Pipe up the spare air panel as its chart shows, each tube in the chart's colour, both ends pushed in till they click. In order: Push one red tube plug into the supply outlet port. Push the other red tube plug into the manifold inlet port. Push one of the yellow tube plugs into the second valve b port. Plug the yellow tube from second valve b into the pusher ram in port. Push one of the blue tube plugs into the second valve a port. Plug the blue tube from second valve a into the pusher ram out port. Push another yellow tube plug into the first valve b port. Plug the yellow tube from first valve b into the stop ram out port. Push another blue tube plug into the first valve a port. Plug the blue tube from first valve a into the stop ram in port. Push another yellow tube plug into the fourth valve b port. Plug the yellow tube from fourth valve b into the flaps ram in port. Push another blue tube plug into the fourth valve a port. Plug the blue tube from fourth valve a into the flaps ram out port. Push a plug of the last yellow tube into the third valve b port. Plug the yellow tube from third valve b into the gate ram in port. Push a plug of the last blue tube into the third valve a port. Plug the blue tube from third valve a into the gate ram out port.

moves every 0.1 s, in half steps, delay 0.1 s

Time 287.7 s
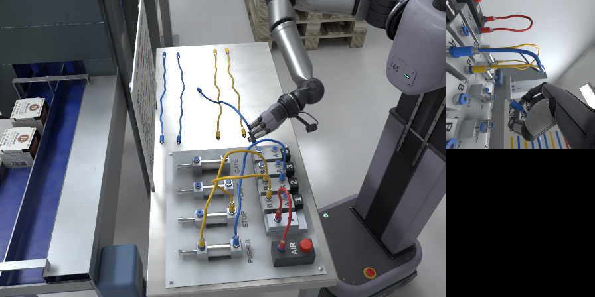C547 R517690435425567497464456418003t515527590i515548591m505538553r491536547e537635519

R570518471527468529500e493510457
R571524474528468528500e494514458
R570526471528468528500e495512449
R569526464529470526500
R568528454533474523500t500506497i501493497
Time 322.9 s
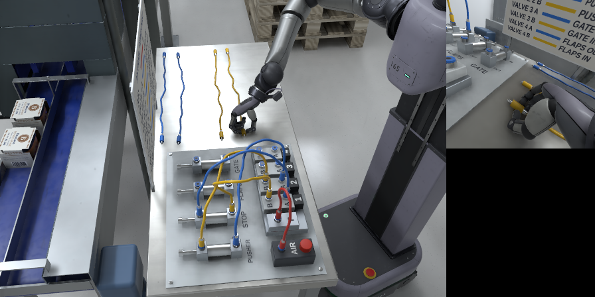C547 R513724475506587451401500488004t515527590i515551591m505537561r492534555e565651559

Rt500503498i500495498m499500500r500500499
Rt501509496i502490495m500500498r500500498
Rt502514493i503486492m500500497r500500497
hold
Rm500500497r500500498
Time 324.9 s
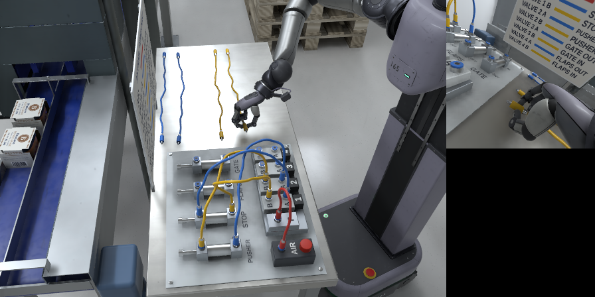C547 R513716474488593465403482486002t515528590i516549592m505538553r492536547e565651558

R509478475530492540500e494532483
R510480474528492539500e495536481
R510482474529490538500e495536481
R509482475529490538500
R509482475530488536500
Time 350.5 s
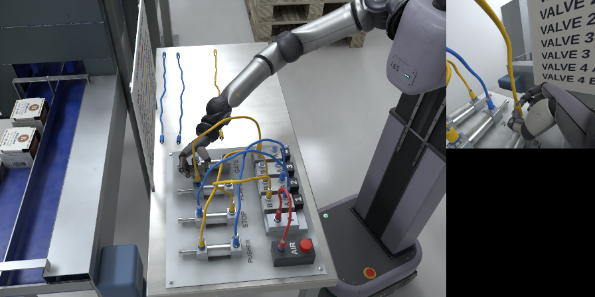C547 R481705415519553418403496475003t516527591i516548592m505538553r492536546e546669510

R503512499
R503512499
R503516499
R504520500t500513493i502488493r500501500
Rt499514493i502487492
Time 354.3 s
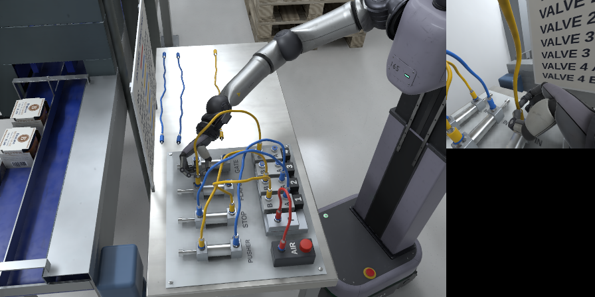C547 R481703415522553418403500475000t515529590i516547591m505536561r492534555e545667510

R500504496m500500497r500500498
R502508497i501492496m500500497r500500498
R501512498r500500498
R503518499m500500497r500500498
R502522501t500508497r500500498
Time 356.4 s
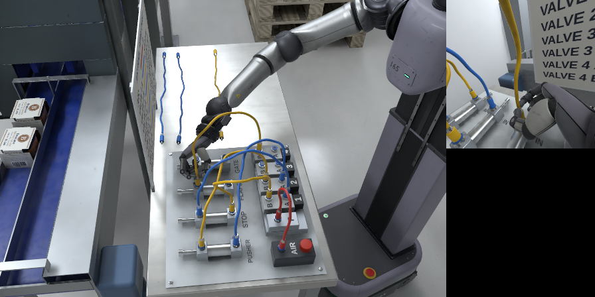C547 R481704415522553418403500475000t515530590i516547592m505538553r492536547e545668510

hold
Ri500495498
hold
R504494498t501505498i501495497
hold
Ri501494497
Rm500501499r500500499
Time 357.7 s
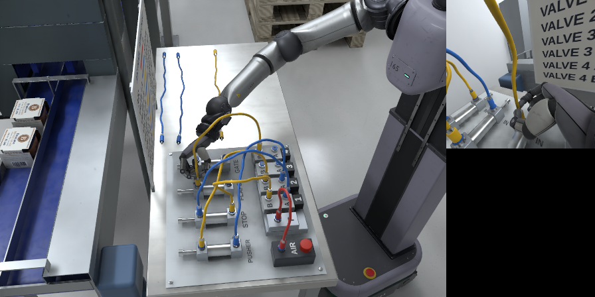C547 R481704415522553418403500475000t514530591i515547592m505538554r492536548e545668510

R503502499t500491500i499511499m500499505r500499505
R503504499496500500500t500492500r500499505
R502502501488504497500m500500504
R502502513480506495500
R499500530475508495500r500500501
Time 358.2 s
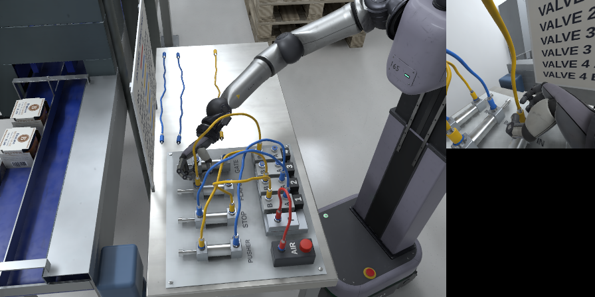C547 R481704415521548415403500476014t514521590i514558591m505536561r492534555e547670509

R495502553477508496500
R493500572483506497500
R491500587496504500500
R491498601513504501500
R491502612530506504500
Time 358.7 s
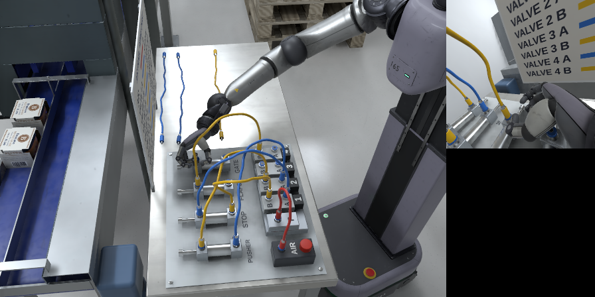C547 R479705429518540410402500480014t514521590i514558591m505536562r492534555e551675519

R493506625541508505500
R493512632547508506500
R492514638549508507500
R481512637552508507500
R464508631552508507500
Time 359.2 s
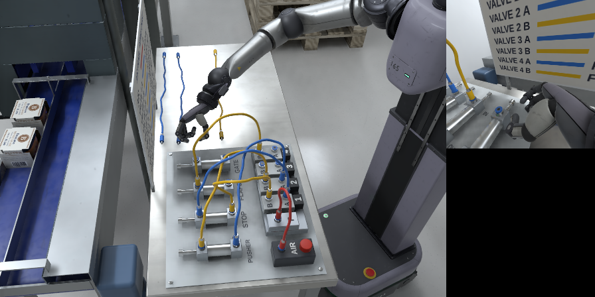C547 R476708455511567426401501486014t514521590i514558591m505536562r492534555e551661537

R447506617547508506500
R439510599543508506500e490484497
R446522566535506504500
R462536529526504503500
R481538505517502503500
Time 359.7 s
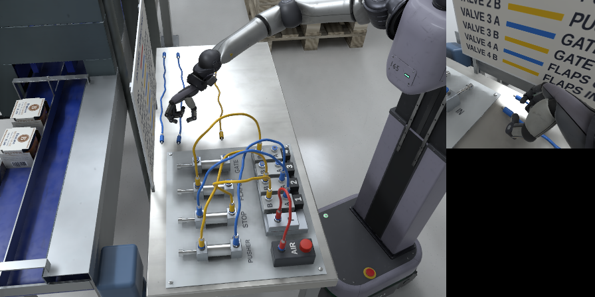C547 R465712474505585447400500491014t514521590i514558591m505536562r492534555e549657537

hold
hold
R501502498
hold
hold
hold
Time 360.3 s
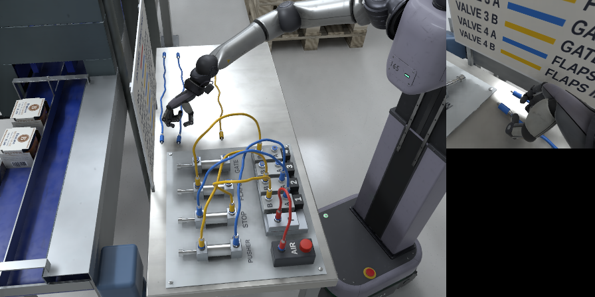C547 R464715474504587450400500491014t514521590i514558591m505536562r492534555e548658535

hold
R501498498
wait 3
R501498498
R499498497 B499499500
R495498493 B496498500
R491498488 B493497500
R489498482 B491496500
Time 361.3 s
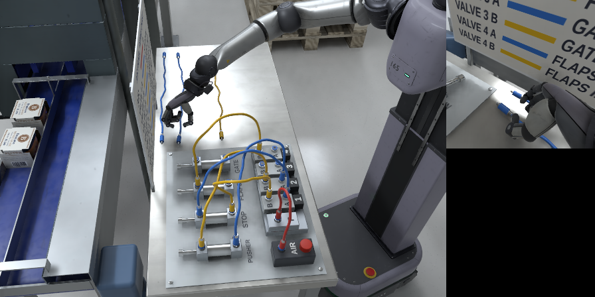C547 R464716474504587450400500491014t514521590i514558591m505536562r492534555e548659535

R486498476 B489495500
R481498473 B487494500
R478498469 B487493500
R477496471 B487493500
R477498471 B487494500
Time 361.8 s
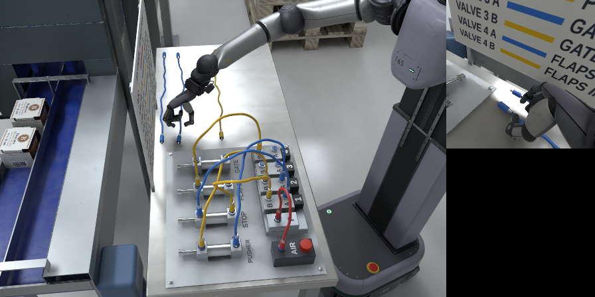C547 R464715475504586450400500491014t514521590i514558591m505536562r492534555e550659533

R479498472 B488495500
R483496474 B490495500
R487498479 B492496500
R490500485 B494497500
R493500492
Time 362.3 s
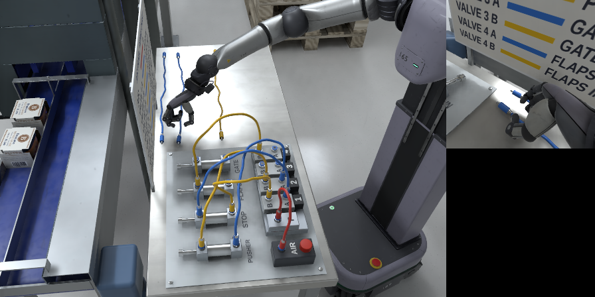C547 R464716475504586450400500491014t514521590i514558591m505536562r492534555e552660529

hold
hold
R501498498
hold
hold
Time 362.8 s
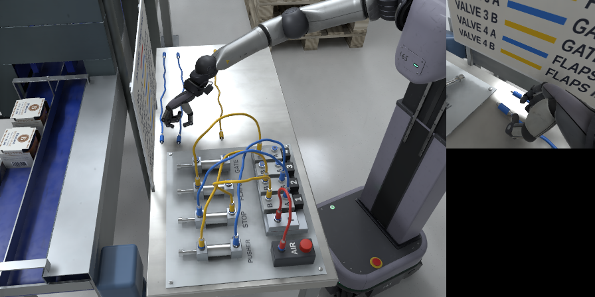C547 R464716474504587450400500491014t514521590i514558591m505536562r492534555e551660528

hold
R502504485500508500500t500501500i500499500
R502512473500514500500t500502500i500498500
R502526464500518500500t500505499i500495499m500500498r500500498
R503534467500518500500t500501500i500499500m499500500r499500500
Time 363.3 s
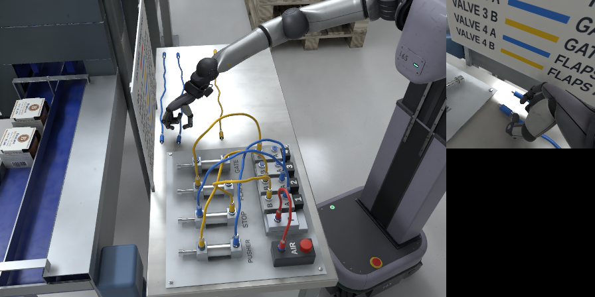C547 R464717471502587450400500497011t514523590i514556591m505536562r492534555e551660526

R502538476t501504499i501496499m500500499r500500499
R503534486500508500500t500499500i500499500m500500501r500500501
R503522495t500499501i500501501
Rt500498501
hold
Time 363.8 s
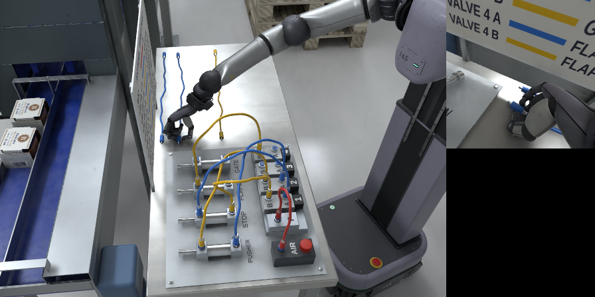C547 R464723468499586450400500503010t514523590i515555592m505536562r492534555e551662522

hold
hold
R501500498m500501501
Rt500504500i500496500
Rt500505500i500495500m500500501
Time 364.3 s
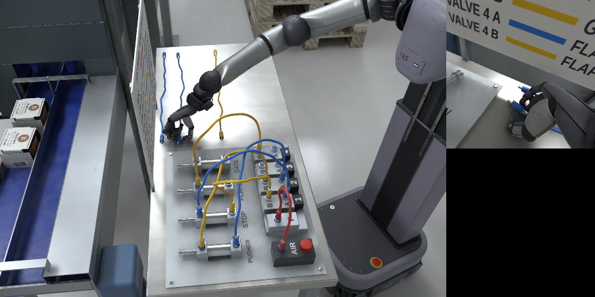C547 R464723468499587450400500503010t515524591i515555592m505537562r492534555e551662521

Ri500495500
Ri501495500
Ri501495500
Rt500499499i501497499
Rt501505496i501493495m500500498r500500498
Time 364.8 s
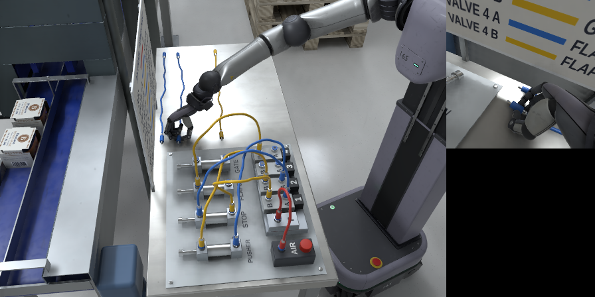C547 R463723468499587450400500503003t515527591i516549592m505536562r492534555e551662521

Rt501511493i502489492m500500497
Rt501511495i502491494r500500497
Ri502492497m500500497
Rt501509497i501492497r500500498
Rt501507498i500492497m500500497r500500498
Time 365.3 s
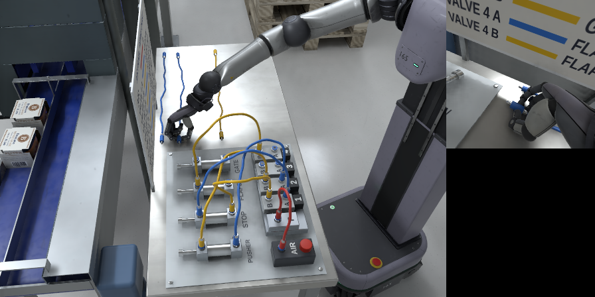C547 R464724468499587450400500503001t515528589i517548591m505537558r492534552e551662521

Rt501505498i500493497r500500498
R503498499t501506498m500500497r500500498
Rr500500498
Rm500500498r500501498
hold
R504488498
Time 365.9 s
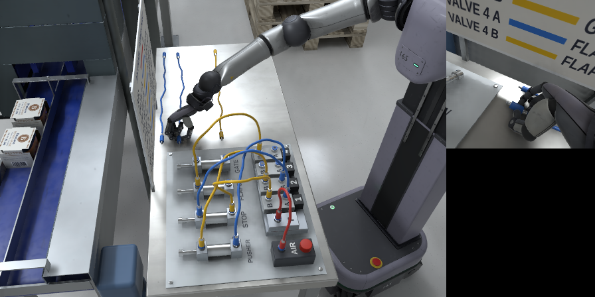C547 R464724468499587450400500503002t515528590i516548592m505537554r492535549e551662521

R505472499m500501499r500501499
R511456497507496504500
R523446497518488508500
R536448493529480514500
R545450494534474517500i501492496r500501499
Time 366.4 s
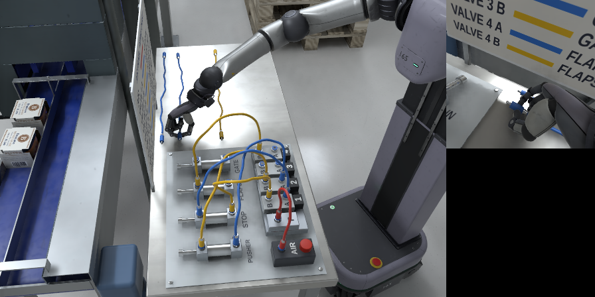C547 R465718468498589454400498499002t515528590i516548592m505537553r492536548e551658528

R551456492536472518500t501509496i501491495
R552460493535470520500t501510496i501490494
R555464492533470519500t501509496i500491495e507484541
R557466493532468521500t501510496i500490494
R558468492532468521500t502508497i500491495
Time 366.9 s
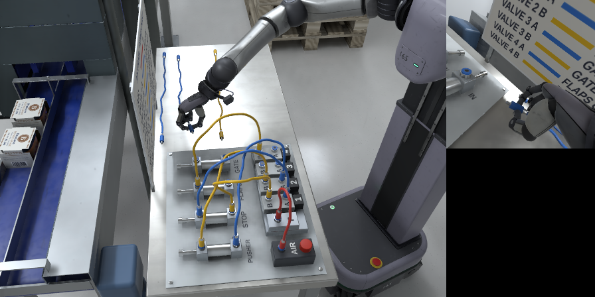C547 R475710467492597476403487478002t514528590i516548592m505537553r492537547e552653538

R558470492532466521500t502506498i501493497
R556470491529468521500i500493496
R555470492529468521500t501506497
R556472491527466522500
R558474492527466522500
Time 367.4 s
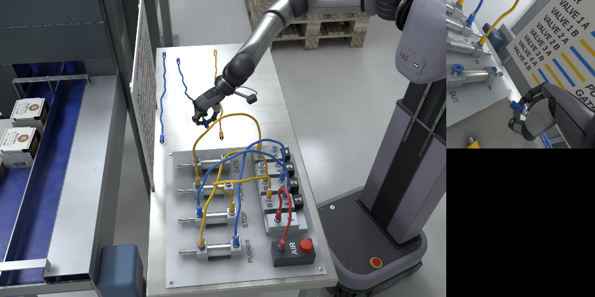C547 R485704467481598493414480454002t515528590i515548592m505537553r492537547e553650544

R557474493526466524500
R558474492525466526500
R556476491525466526500
R556476491524464527500e515498527
R554476490522464526500e514498524
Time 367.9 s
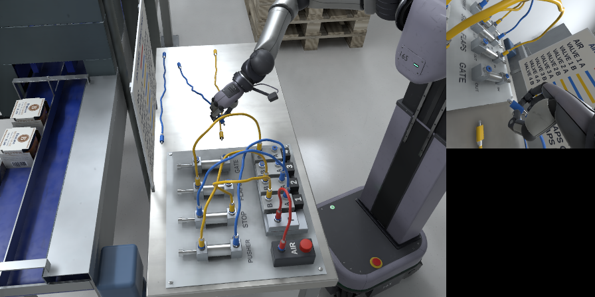C547 R496699466464593503431476431002t515527590i515548592m505537553r492537547e555647549

R556478491521464528500
R555480488518466529500
R556482486517466531500
R555484485516466532500
R556484483513466533500
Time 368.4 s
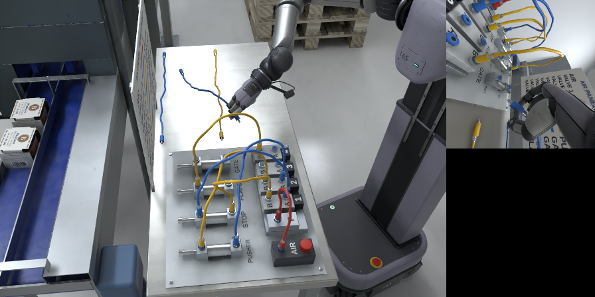C547 R506695464445584504455475414002t515527590i515548592m505537553r492537547e558646554

R554486482512466535500
R553490480511466534500
R552492477511466534500
R552494474512466532500
R552496470514468531500
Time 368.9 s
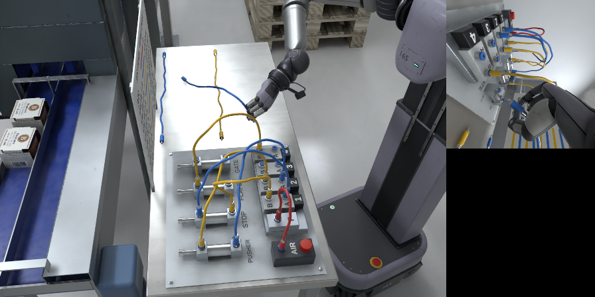C547 R516692460427568495483475405002t515527590i515548592m505537553r492537547e560647556

R551496467518470533500
R554498457523476532500t499507497e486520471
R556502447529486533500e471524446
R553512443530494531500e460522424
R544528447530498529500e458516412
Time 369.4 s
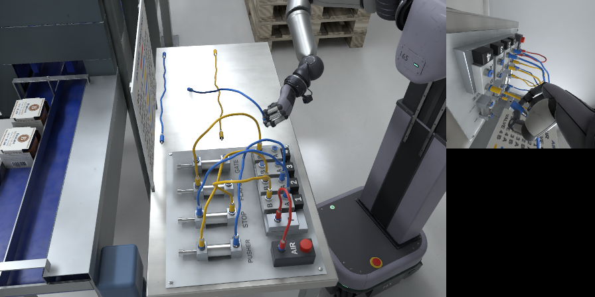C547 R526691452415552491504488401002t515527590i515548592m505537553r492537547e556651550

R530540460522500522500e467510426
R518550476e481514445
R509544489e490510469
R506530497e497510485
hold
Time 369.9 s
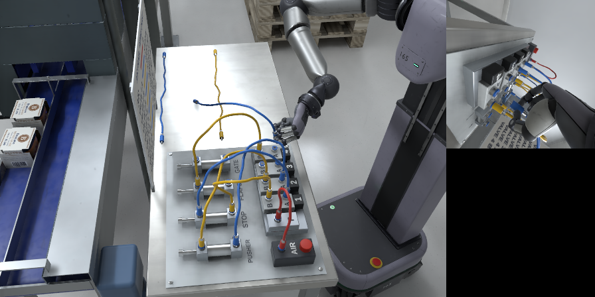C547 R531699446409542496505501400002t514528590i515548592m505537553r492537547e552653539

hold
R501500498
hold
hold
hold
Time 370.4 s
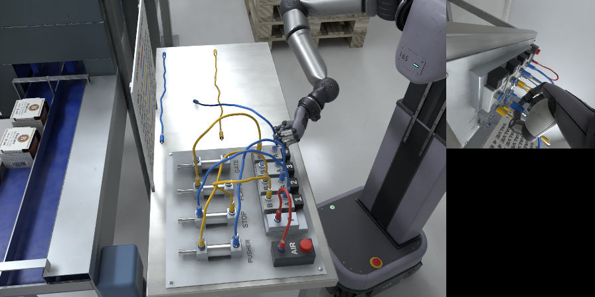C547 R531700446409542496505500400002t514528590i515548592m505537553r492537547e552653539

hold
hold
hold
hold
hold
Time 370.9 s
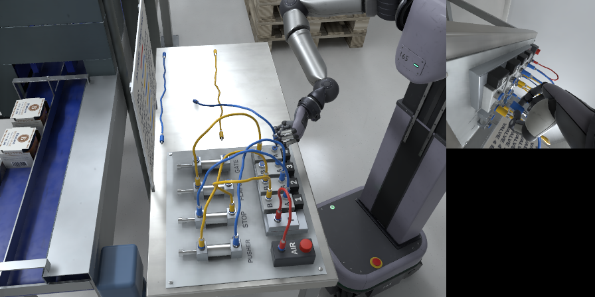C547 R531700446409542496505500400002t514528590i515548592m505537553r492537547e552653539

hold
hold
hold
hold
hold
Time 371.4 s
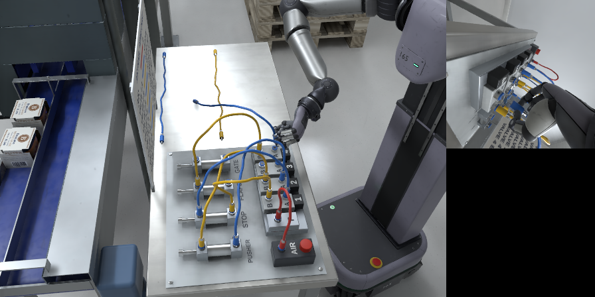C547 R531700446409542496505500400002t514528590i515548592m505537553r492537547e552653539

hold
R502506497499500513500
R502512497499500525500
R504514498499500525500
R504512498
